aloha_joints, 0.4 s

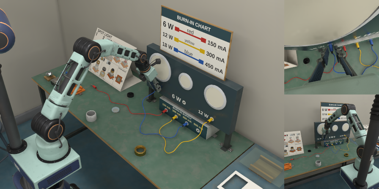R joints -5 38 1 85 -6 29 10, 717 53 167, 46 0 -89, 0 -100 -1, 25. Torso joints 339. Base. Camera -380 -1050 1229, 54 61 -58, 74 -67 -1
[-0.086, 0.659, 0.011, 1.489, -0.097, 0.514, 0.171, 0.18, 0.339, 0.000, 0.000, 0.000]

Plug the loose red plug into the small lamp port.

[-0.089, 0.623, 0.011, 1.511, -0.096, 0.528, 0.173, 0.26, 0.339, 0.000, 0.000, 0.000]
